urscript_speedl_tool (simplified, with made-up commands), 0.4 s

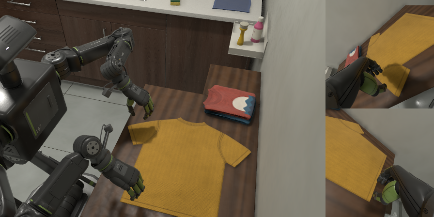R -103 852 511, 1 100 1, 97 0 -26, 30, tips 15 24 124, 21 69 125, 4 69 125, -12 70 122, -28 72 109. L -89 846 838, -1 100 1, -97 -1 26, 36, tips 15 -22 124, 21 -72 126, 4 -72 125, -12 -73 122, -27 -75 109. Base. Camera 933, 0 70 72, 100 -1 0

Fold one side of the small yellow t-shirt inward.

right: speedl(in_tool([-0.007, -0.012, 0.060, 0.00, 0.00, 0.00]), a=5)
right: rq_move(174)
right: set_thumb([0.000, 0.000, 0.000])
right: set_index([0.000, 0.000, 0.000])
right: set_middle([0.000, 0.000, 0.000])
right: set_ring([0.000, 0.000, 0.000])
right: set_little([0.000, 0.000, 0.000])
left: speedl(in_tool([0.029, 0.029, 0.079, 0.00, 0.00, 0.00]), a=5)
left: rq_move(161)
left: set_thumb([0.000, 0.000, 0.000])
left: set_index([0.000, 0.000, 0.000])
left: set_middle([0.000, 0.000, 0.000])
left: set_ring([0.000, 0.000, 0.000])
left: set_little([0.000, 0.000, 0.000])
set_base([0.000, 0.000, 0.000])
